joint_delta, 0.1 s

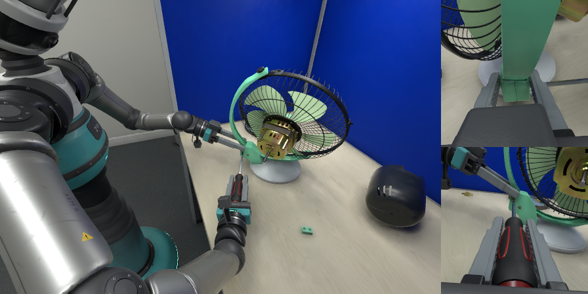R joints 62 61 -110 92 -140 -47 15, 425 -112 76, 45 89 0, 88 -45 13, 30. L joints 18 34 -40 117 7 -43 32, 496 38 90, 83 -43 -35, -46 -89 0, 38. Torso joints 157. Camera 256 -515 507, 22 78 -58, 95 -30 -3

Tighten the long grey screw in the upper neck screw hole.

R530493459516562503764470 L498497498502498500501488
